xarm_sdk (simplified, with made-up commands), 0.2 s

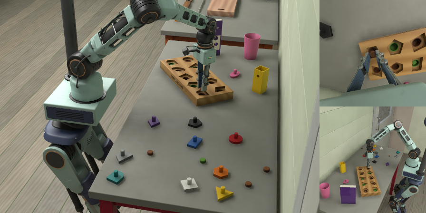R 472 234 984, 0 0 -100, -62 79 0, 21. Base. Camera 677 -1547 1949, -19 84 -52, 98 22 1
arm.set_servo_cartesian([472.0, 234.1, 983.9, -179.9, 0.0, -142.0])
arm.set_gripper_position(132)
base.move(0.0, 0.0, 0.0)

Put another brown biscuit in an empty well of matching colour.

arm.set_servo_cartesian([472.5, 234.1, 979.0, -179.9, 0.0, -141.9])
arm.set_gripper_position(119)
base.move(-0.1, 0.0, 0.0)
